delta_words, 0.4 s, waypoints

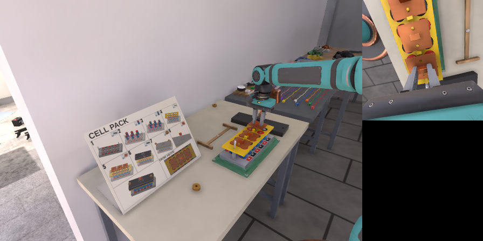R 336 482 873, -1 100 0, -73 0 68, 23. Base. Camera 605, -2 46 89, 100 5 0

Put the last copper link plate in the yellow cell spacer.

R down 12 close 23 B500500500
